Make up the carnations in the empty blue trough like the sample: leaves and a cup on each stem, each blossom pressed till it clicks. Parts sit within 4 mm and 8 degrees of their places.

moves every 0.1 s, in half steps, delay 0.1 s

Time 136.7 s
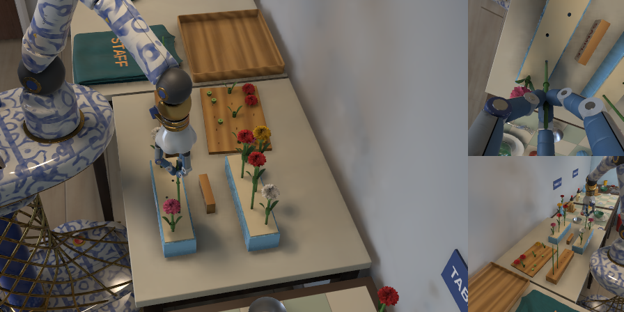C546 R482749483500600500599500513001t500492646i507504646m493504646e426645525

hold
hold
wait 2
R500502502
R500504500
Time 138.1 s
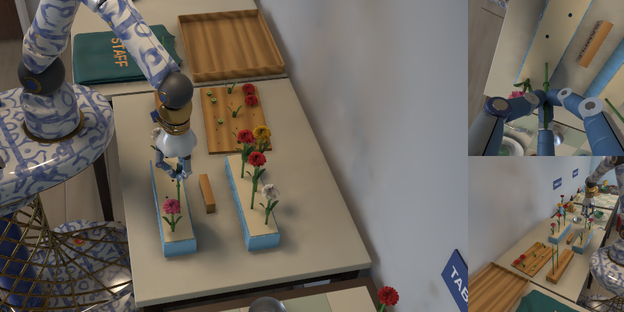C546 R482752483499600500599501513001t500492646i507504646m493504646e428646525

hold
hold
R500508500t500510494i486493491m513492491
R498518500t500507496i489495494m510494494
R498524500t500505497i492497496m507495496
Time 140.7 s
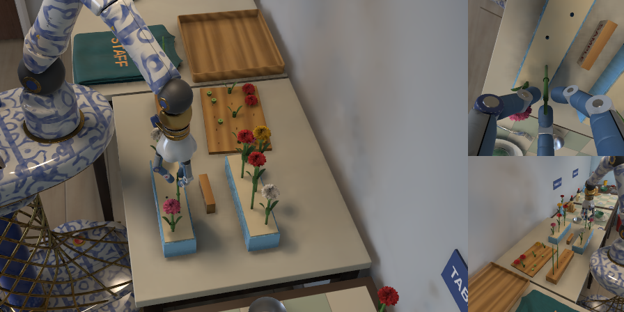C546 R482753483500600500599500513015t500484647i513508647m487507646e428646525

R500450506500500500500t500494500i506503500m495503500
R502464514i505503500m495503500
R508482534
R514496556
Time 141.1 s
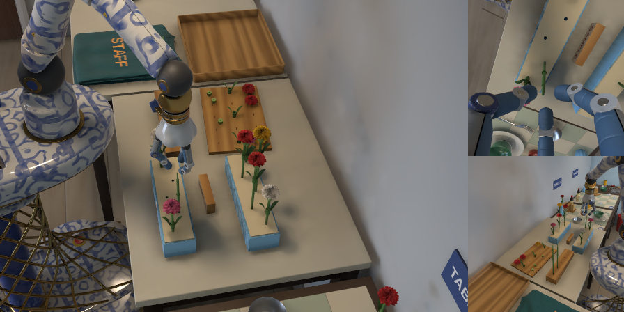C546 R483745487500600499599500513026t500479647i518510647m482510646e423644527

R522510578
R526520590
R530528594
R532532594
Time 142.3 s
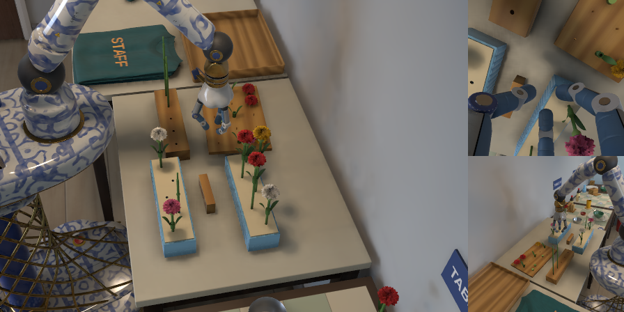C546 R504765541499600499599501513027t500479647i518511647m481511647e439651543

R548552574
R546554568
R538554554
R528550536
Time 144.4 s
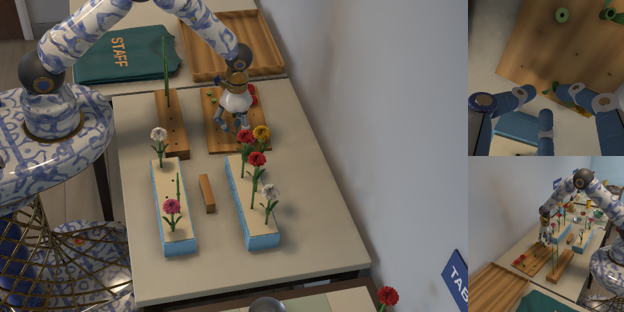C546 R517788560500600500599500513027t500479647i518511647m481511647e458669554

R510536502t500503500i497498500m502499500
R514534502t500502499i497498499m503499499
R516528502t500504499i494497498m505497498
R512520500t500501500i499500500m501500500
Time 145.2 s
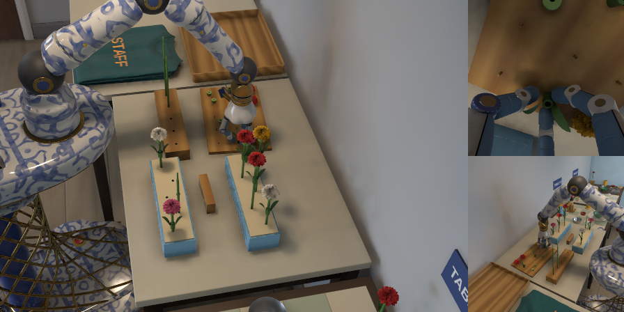C546 R521798561500600500599500513017t500483646i513508646m485509646e463677555

Rt500505500i496497500m503498500
R500500500t500506500i495497500m505497500
Rt500506500i495497500
Rt500502499i498499499m502499499
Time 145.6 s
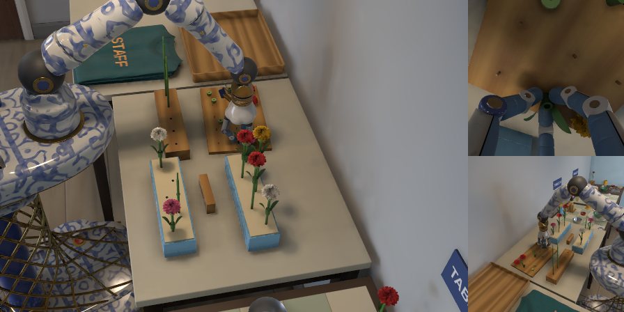C546 R521798561500600500599500513011t500487647i511506647m487507647e464677555

Rt500504497i494496496m505497497
R500498500m505497496
R498484500
R494468496i495497497
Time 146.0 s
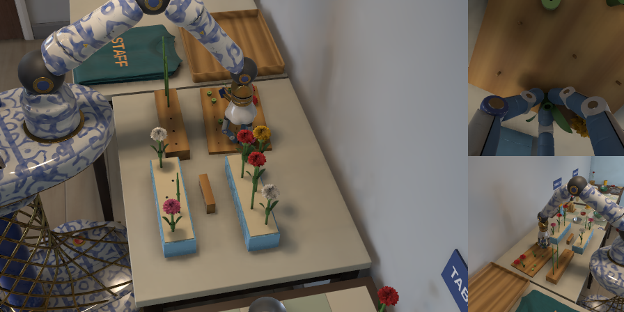C546 R521797561500600500599500513008t500488647i510506647m488506646e463676555

R480454486
R466446472
R452438456500498500500
R442436444
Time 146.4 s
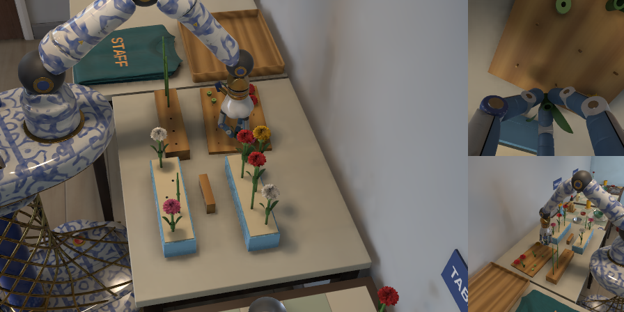C546 R517789558501600500599499513008t500488647i510506647m488506646e458669553

R440438436500498502500
R442440434500496502500
R444442428
R446444424500498502500
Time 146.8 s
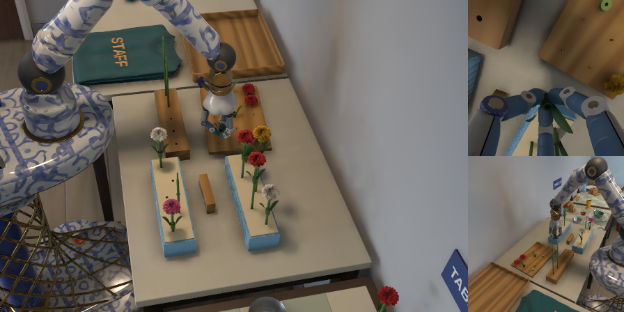C546 R505775545501600500599499515008t500488647i510506647m488506646e445655545

R450446422
R454446420498496502500
R458446418
R460446414500498502500
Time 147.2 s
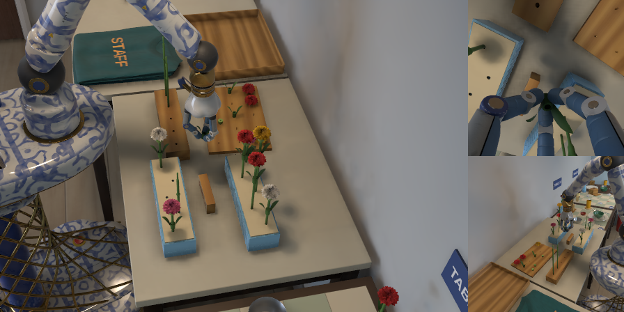C546 R494763528501600500598499517008t500488647i510506647m488506646e432647537

R464448412500498502500
R468450410
R472452408498496502500m505499498
R476454408
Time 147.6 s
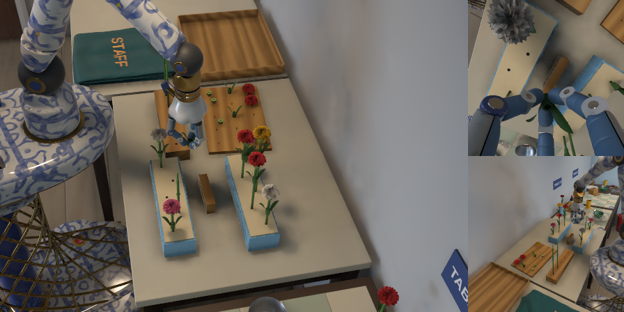C546 R486752509501600500598499519008t500488647i510506647m488506646e422643532

R482458410
R488464416500498502500
R494478432
R498492450
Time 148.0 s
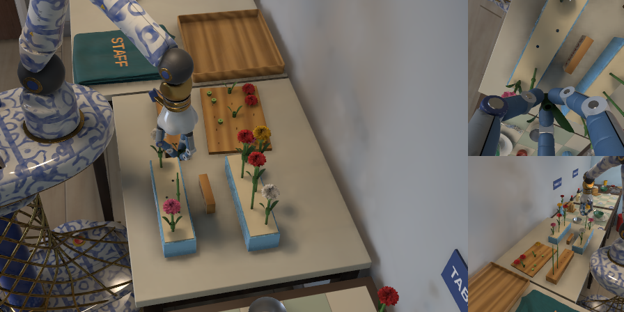C546 R482743490500600500598500521008t500489646i510506647m489507646e421643528

R500508472
R500520490
R500518498
hold
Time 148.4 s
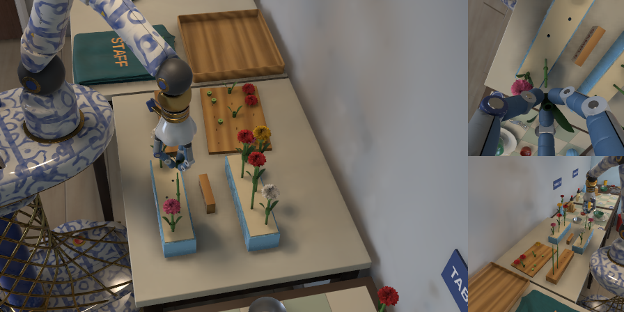C546 R482744483500600500598500521008t500489646i510506647m489507646e423644525

Rt500503499i494498497m504497498
hold
hold
R498502502500502494500
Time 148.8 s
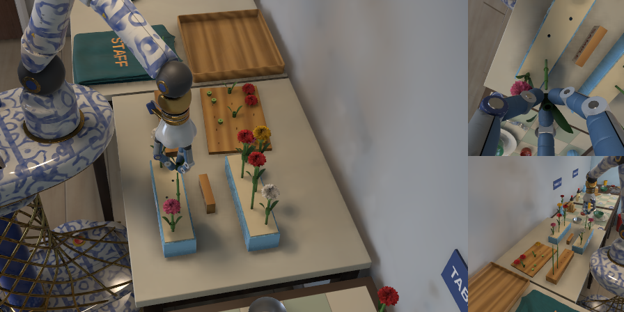C546 R482745483500600500598500521009t500488647i510506647m488507646e424644525

R498506502500504490500
R496508502500504490500
R498506502500504492500
R498504502500504494500
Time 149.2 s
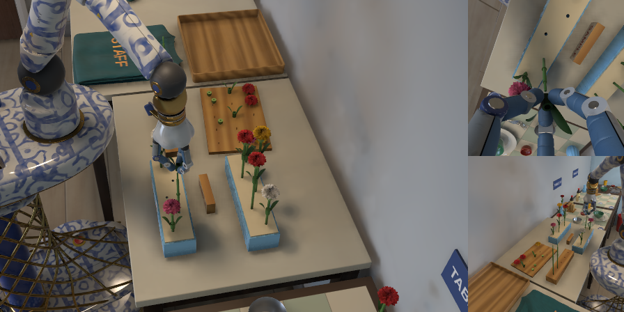C546 R482746483506600500598494519009t500488647i509506647m488507646e421643526

hold
R500500500502500500500
R500498500
hold
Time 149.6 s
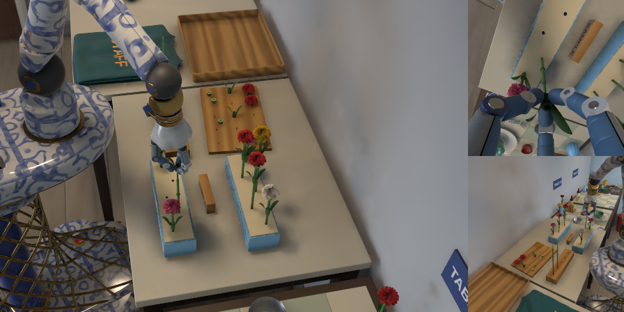C546 R482746483508600500598492518009t500488647i509506647m488507646e421643526

hold
hold
R500504500500496500500
R500506500500494500500
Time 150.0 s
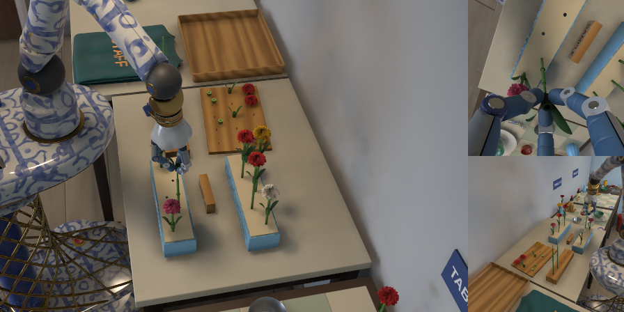C546 R482747483508600501598492519009t500488647i509506647m488507646e421643526

R500508500500494500500
R498506500500494500500
R498506500t500503498i495496497m505499498
R500506500
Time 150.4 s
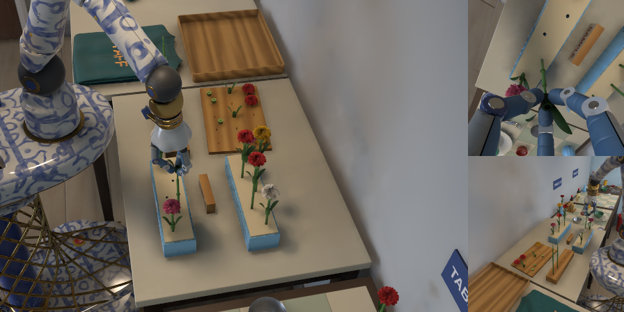C546 R481748483508600501597492523009t500488647i509506647m488507646e421643525

R500506500
R500506500
R502508500500500502500
R504510500
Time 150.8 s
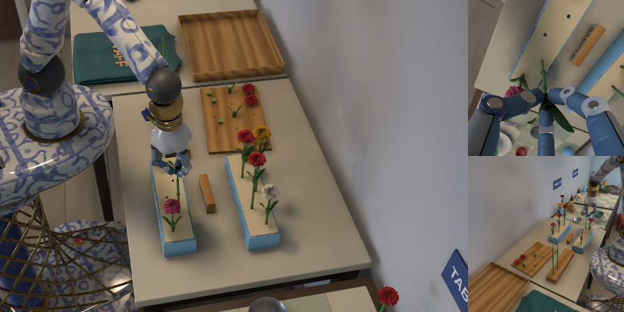C546 R481749483507600501597493523008t500488646i510505647m488507646e422644525

R504512500500500504500
R502512500
R502510500
R500510500
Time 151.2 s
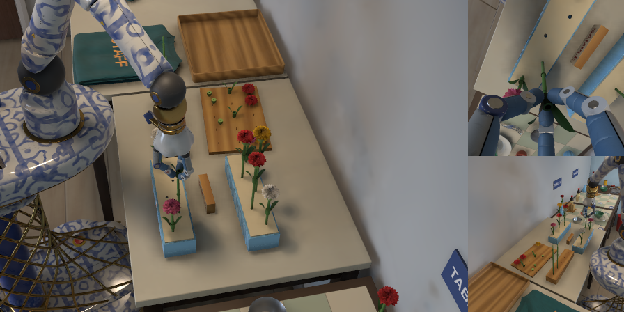C546 R482752483505600501597495523008t500488646i510505647m488507646e425645524

R500510500i494498497m504498498
R500512500
R500512500
R500510500
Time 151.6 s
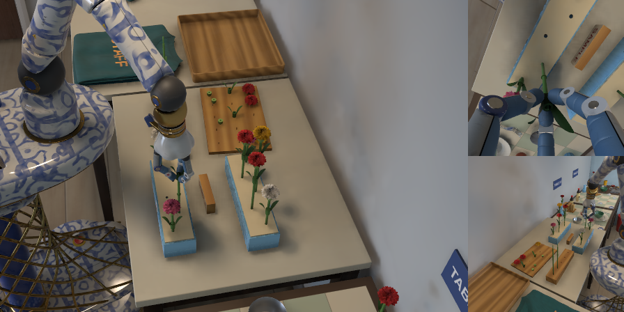C546 R482754483505600501597495523008t500488646i509506647m488507646e426645524

R500500500
R500496500
hold
hold
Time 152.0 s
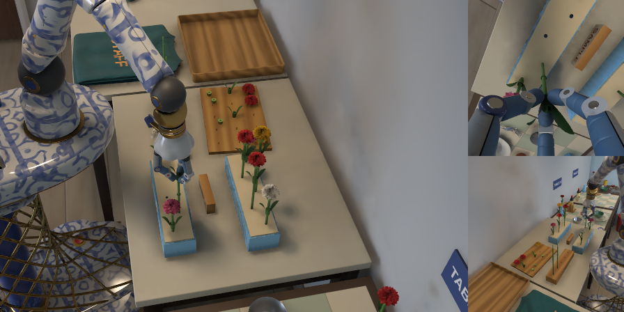C546 R482755483505600501597495523008t500489646i509506646m488507646e426645524

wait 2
R500494500
R500486500
R500484500
R500486500
R500492500
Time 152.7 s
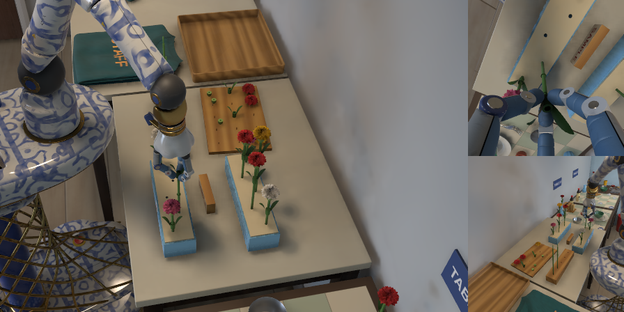C546 R482752483505600501597495523008t500489646i509506646m488507646e425645524

R500496500
hold
Rm505497498
hold
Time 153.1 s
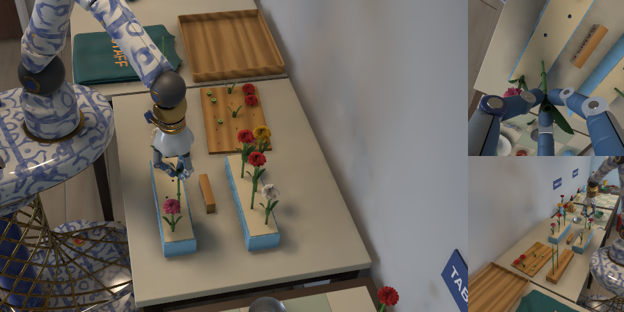C546 R482751483505600501597495523008t500489646i509506646m488507646e424645524

hold
hold
R500500500500504496500
R500502502500506494500
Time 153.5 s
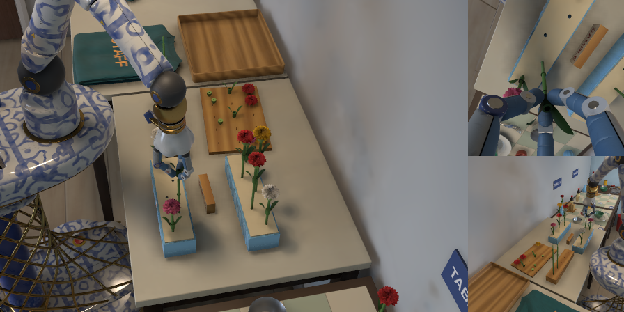C546 R482751483506600501597494522008t500489646i509506646m488506646e424644524

R500506502
R502510500500502496500t500502499i496498498m506498497
R502512500
R498512500
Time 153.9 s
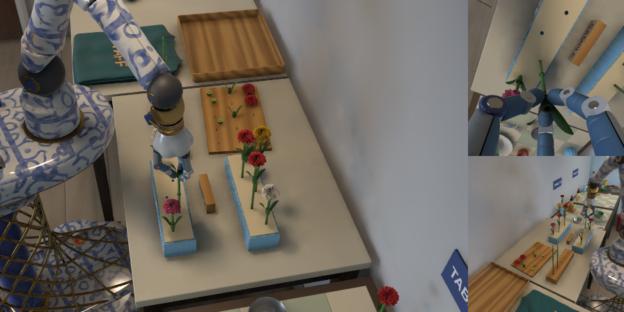C546 R483753484509600501598491520008t500488646i509506646m488507646e424644524

R500512500
R500512500
R500510500502500498500
R498510500502500496500
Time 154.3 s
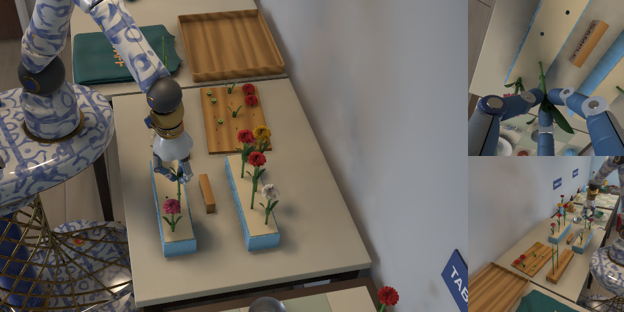C546 R482756484509600501598491520008t500488646i509505646m488507646e425645524

R498510498500500494500
R498512500500500494500
R500510500
hold
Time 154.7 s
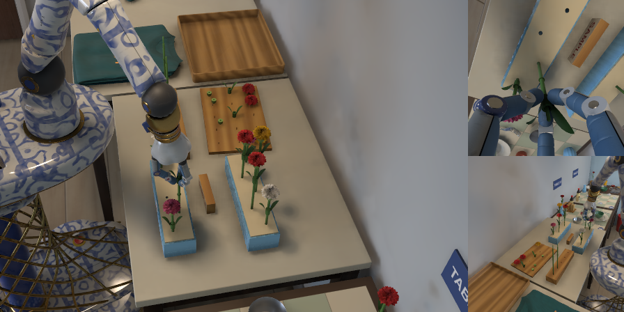C546 R482758483513599502597487519008t500488646i509505646m488507646e425645523

hold
hold
R500512500500498502500
R500526500500500506500
R500534500500500508500
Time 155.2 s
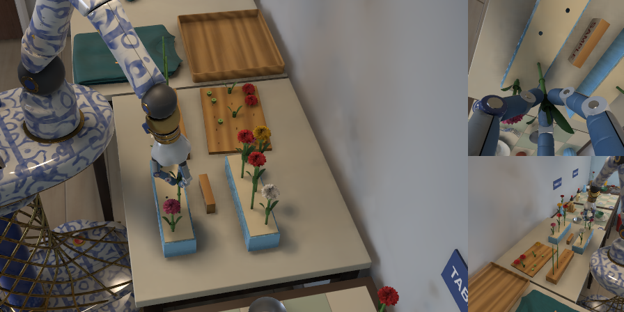C546 R482760483512599502597488520008t500488646i509505646m488507646e427646522

R500536500500500506500
R500532500
R498526500i497499499m504498498
R498514500498500500500t500501500i499500500m501499500
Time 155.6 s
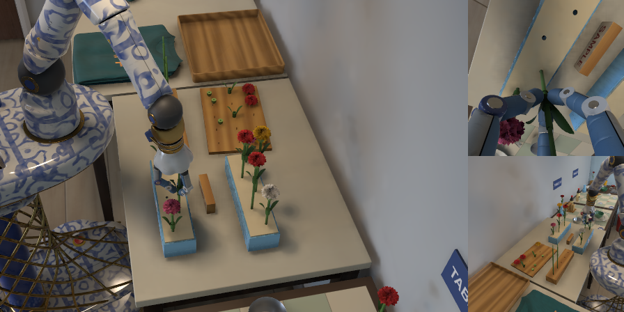C546 R482767483508600502598491520008t500488646i509505646m488507646e432648521

R500506500t500499500i501500500m499500500
Rt500498500i501501500m499501500
Rt500498500i502501500m498501500
Rt500497500i502501500m498502500
